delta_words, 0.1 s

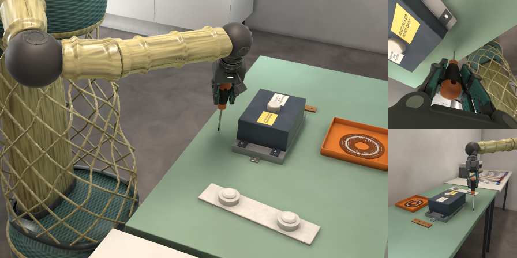R 105 725 1309, -4 89 45, -99 1 -11, 31. Camera 1701, 2 54 84, 100 -3 0

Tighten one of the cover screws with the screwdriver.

R left 1 down 5 away 3 tipnear 9 tipright 1 close 5
